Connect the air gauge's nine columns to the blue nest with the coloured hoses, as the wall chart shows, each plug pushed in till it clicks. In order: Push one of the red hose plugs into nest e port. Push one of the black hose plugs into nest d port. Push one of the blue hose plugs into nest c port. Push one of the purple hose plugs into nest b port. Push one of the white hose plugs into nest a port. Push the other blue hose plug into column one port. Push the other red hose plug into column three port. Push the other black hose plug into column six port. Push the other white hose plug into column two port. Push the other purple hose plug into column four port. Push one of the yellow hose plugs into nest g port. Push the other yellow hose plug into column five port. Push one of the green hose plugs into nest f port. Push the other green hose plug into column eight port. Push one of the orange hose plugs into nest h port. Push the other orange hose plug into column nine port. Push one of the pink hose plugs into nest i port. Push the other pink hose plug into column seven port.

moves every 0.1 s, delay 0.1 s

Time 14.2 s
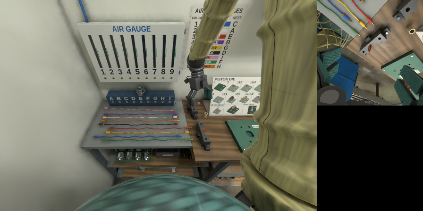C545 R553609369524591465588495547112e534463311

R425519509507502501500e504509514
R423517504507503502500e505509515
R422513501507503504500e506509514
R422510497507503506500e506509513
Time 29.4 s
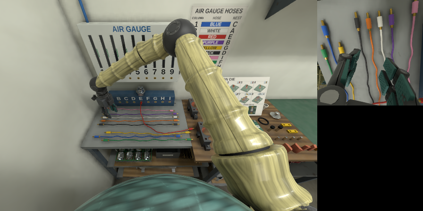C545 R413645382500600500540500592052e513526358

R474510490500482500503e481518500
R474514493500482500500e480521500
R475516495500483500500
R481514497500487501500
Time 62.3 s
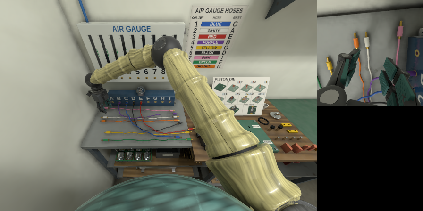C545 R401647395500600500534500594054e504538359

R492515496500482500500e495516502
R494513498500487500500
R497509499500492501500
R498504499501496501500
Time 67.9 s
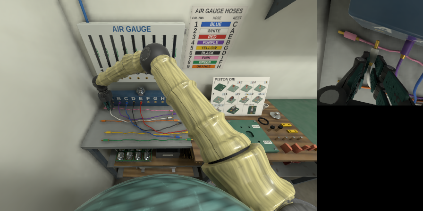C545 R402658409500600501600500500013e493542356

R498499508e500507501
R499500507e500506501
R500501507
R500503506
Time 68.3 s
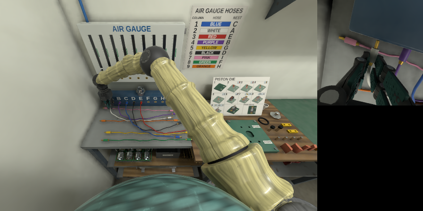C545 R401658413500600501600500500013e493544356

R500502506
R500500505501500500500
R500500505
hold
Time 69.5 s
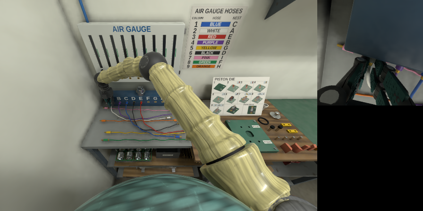C545 R401658418501600499600499500013e491550357

R500500504
hold
R500500504
hold
hold
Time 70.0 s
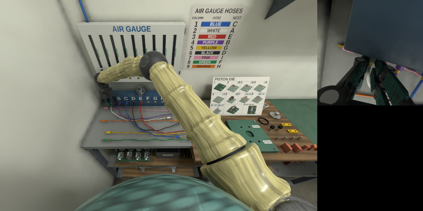C545 R401658418500600500600500500013e491549357

R500500501
R500500499502500500514
R500500498
hold
R500499499
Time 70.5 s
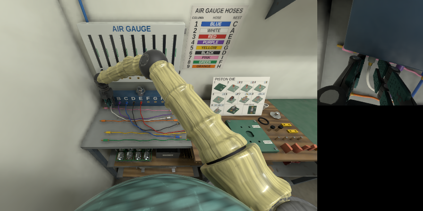C545 R401658417500600501600500500028e491548356

hold
hold
R503484490499501500500
R508470480499503500500e516468500
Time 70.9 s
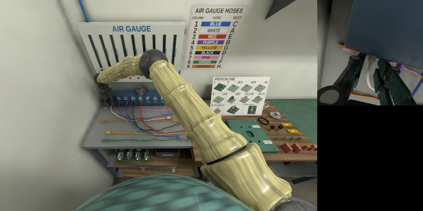C545 R401658417500600501600500500028e492547356

R522469475499508500500e526456499
R536479474499513500500e532453498
R543488475499516500500e533455497
R546493476499517500503e532459495
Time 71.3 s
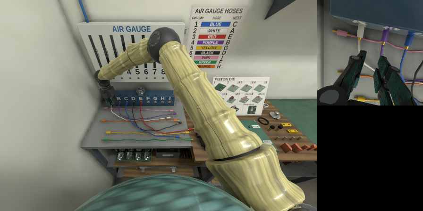C545 R412647406500600501599500486028e501530356

R548495475499518500500e530461493
R549495474499518499503e528463490
R547497473499518499500e524465488
R547499473499518500503e522467487
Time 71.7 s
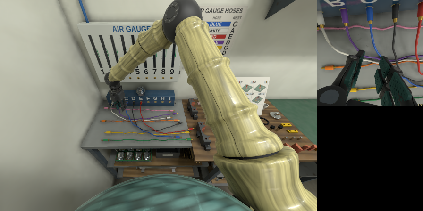C545 R432645395500600501592501460033e513513352

R546499473499518500500e520468486
R546499472499518499503e517470484
R546499471499517499500e515471483
R546500472499517499504e514472482
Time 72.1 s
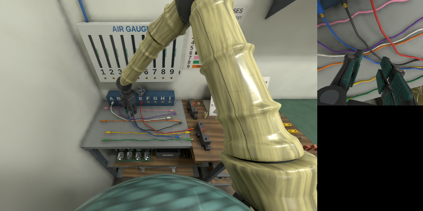C545 R451645383500600500578501438039e522498346

R546500473499517500500e512474482
R546500472499518500503e511475481
R546499472500518499500e509476481
R545499472500517499503e508478481
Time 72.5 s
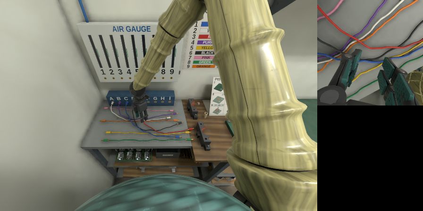C545 R471645371499600500559501420047e527487337

R545500472499517499500
R545500472499517499503
R546501473499517499500
R546502475500517500500
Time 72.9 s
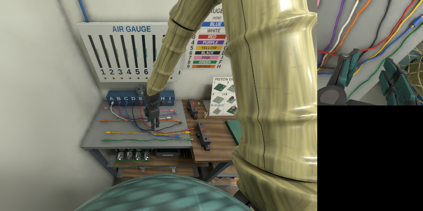C545 R490645358500600500537500407053e529478329

R546506480500518500500e506492492
R546511485499518499500e507499499
R545516492499517499500e506505506
R542518497500516499503e505509511
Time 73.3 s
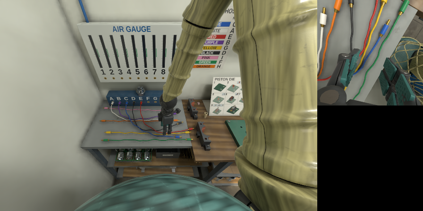C545 R510648350499600500511500401053e532474325

R531514499500512499500e504508511
R519509499500507499500e501506507
R508504499500503499500e498503503
Re497501500
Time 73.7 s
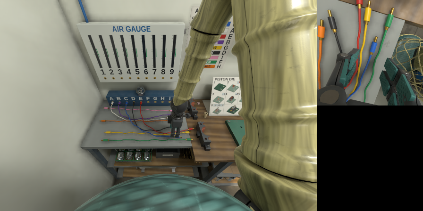C545 R522653349500600499496499400056e535477329

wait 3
R500500500
hold
hold
R499507500500500499469
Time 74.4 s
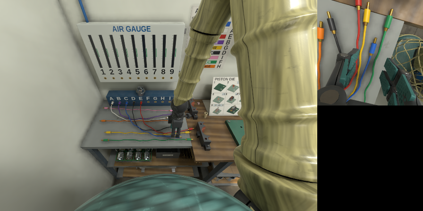C545 R522654349500600500496500400056e535477330

R498516500500500498463
R498524500
R499527500500499499500
R500526499
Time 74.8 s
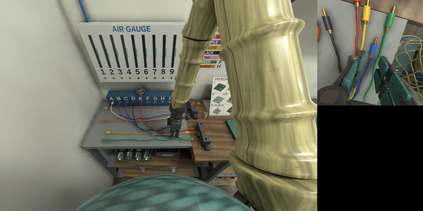C545 R522660349502600499496499400019e528482333

R500521499
R500512499
hold
R501505500500500500481
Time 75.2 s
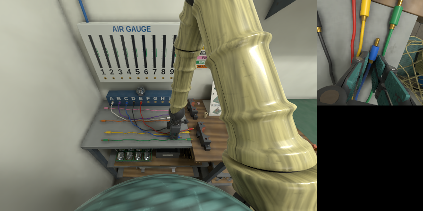C545 R522667349502600499497499400019e523489339

hold
hold
R500505501501500499500
hold
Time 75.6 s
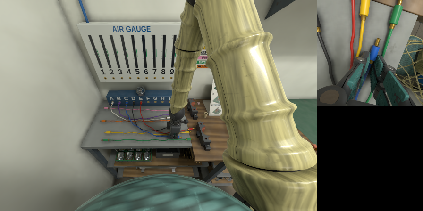C545 R522667349502600499496499400013e523489339

hold
R500497501
R501490501
R501484500
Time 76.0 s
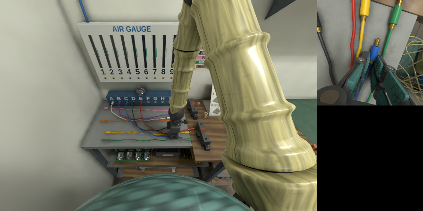C545 R522667349503600499496499400013e522489338

R500482499
R499488499
hold
hold
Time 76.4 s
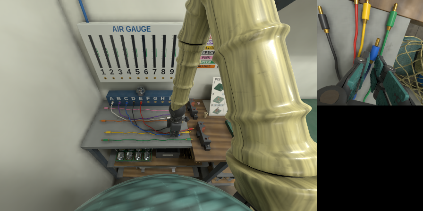C545 R522661349503600500496500400013e526484335

hold
R488484505500495500500
R475468510500490500500
R465461514500487500500e517475478
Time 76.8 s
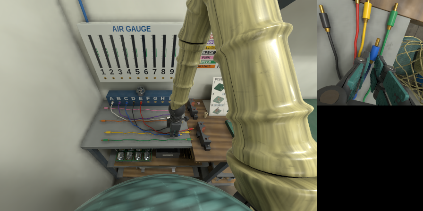C545 R520659350503600499499499400013e527482332

R462463515500486500500e519480482
R461464517500485500500e520485486
R461464517500485501500e519488489
R461463516500485501500e518491492
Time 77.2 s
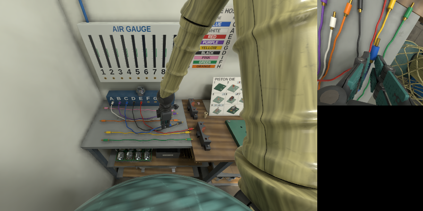C545 R505643357503600500520500402013e533473324

R461463516500486501500e516494494
R461464516500486500500e513497497
R460465517500485500500
R459467517500484500500
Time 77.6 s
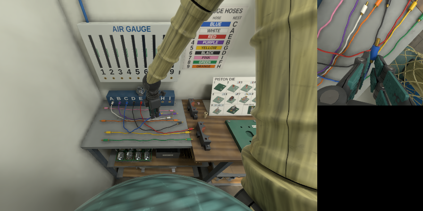C545 R488627364503600501540500408013e539469321

R458469517500484501500
R456472518500483500500e499508510
R454475519500483500500e494512514
R453479520500483500500e488513515
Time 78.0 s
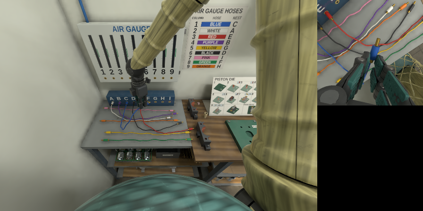C545 R470613372503600502561500421013e540471323

R452482520500482500500e484515516
R451485519501481500500e481518516
R450488520501481501500e478520517
R451490520501481501500e476521517
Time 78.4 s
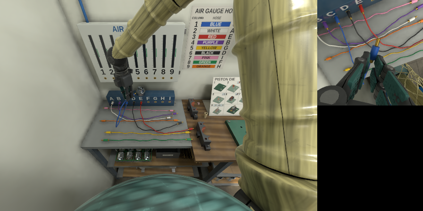C545 R450605381503600502580499440013e533478330

R451490520501481500500e474522516
R451491520501482500500e472524515
R450491520501482501500e471525514
R450491520502481501500e470526512
